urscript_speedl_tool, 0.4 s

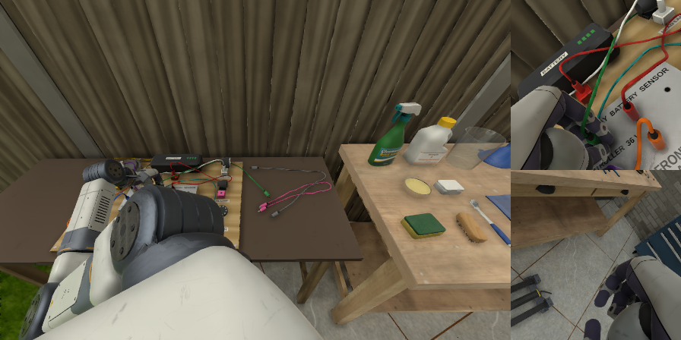R 538 355 -304, 0 100 0, 85 0 52, 6, tips 18 32 106, 18 62 108, 7 44 74, -10 40 66, -22 39 59. L -371 579 490, 11 99 -2, -16 0 -99, 0, tips 17 -43 124, 26 -53 126, 5 -44 121, -10 -43 56, -22 -42 51. Base. Head 58 43. Camera 1448, 0 69 73, 100 0 0

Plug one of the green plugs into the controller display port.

speedl(in_tool([0.000, 0.000, 0.000, 0.00, 0.00, 0.00]), a=5) # right
rq_move(237) # right
set_thumb([0.000, 0.000, 0.000]) # right
set_index([0.000, 0.000, 0.000]) # right
set_middle([0.000, 0.000, 0.000]) # right
set_ring([0.000, 0.000, 0.000]) # right
set_little([0.000, 0.000, 0.000]) # right
speedl(in_tool([0.000, 0.000, 0.000, 0.00, 0.00, 0.00]), a=5) # left
rq_move(242) # left
set_thumb([-0.003, 0.020, 0.000]) # left
set_index([-0.001, 0.000, -0.002]) # left
set_middle([0.000, -0.002, 0.001]) # left
set_ring([0.000, 0.000, 0.000]) # left
set_little([0.000, 0.000, 0.000]) # left
set_base([0.000, 0.000, 0.000])
set_head([0.00, 0.00])
